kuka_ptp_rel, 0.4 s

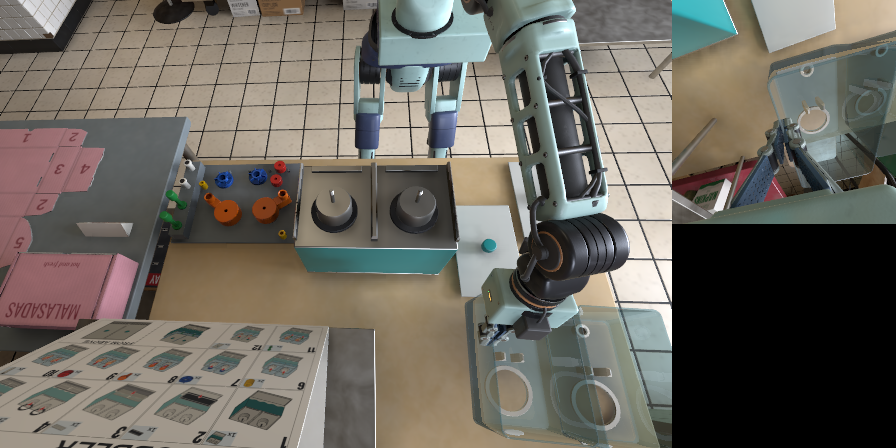R joints -4 63 8 50 -13 54 16, 764 80 163, 24 -2 -97, 5 100 -1, 2. Torso joints 348. Base. Camera 827 -144 780, -41 -8 -91, -4 100 -7

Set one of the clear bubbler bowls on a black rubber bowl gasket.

PTP_REL {A1 2.72, A2 -12.71, A3 1.06, A4 9.05, A5 1.53, A6 3.78, A7 -2.34}
GRIP(0.0)
